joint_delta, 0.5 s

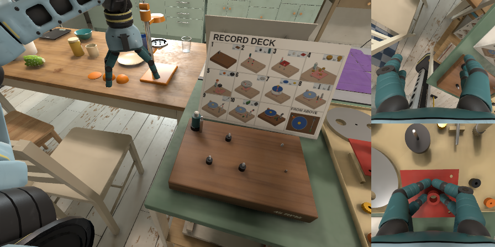R joints 109 33 -122 61 -80 82 12, 610 -334 86, 5 -25 -97, -98 -21 0, 0, tips 19 -10 127, 19 5 125, -19 20 131, -19 -19 131. L joints 126 65 -108 90 -75 105 -20, 468 379 214, -1 1 -100, 71 -70 -1, 112, tips 19 66 131, 19 -66 131, -19 -66 131, -19 66 131. Torso joints 650. Base. Camera 127 37 491, 62 31 -72, 45 -89 0

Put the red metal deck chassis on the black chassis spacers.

R543465524666508527681500t500501499i500499499m500484494r500516494 L500501500500500499500500i500500500 B500500500
